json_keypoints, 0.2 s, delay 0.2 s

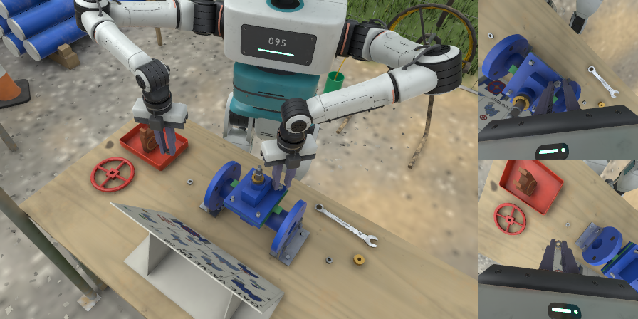R 407 -247 201, 0 0 -100, -7 100 0, 16. L 422 89 176, 0 0 -100, -46 89 0, 23. Base. Camera 991 87 962, -61 -13 -78, -24 97 3
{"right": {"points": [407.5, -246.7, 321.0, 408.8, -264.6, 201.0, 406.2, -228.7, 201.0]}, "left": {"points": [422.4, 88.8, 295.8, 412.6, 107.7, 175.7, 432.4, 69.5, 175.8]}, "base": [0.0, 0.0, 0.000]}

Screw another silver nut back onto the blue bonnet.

{"right": {"points": [418.1, -253.3, 337.6, 423.2, -261.4, 217.6, 412.6, -244.4, 217.6]}, "left": {"points": [422.7, 86.8, 289.1, 403.6, 95.8, 169.0, 442.5, 77.5, 169.1]}, "base": [-0.2, 0.0, 0.000]}
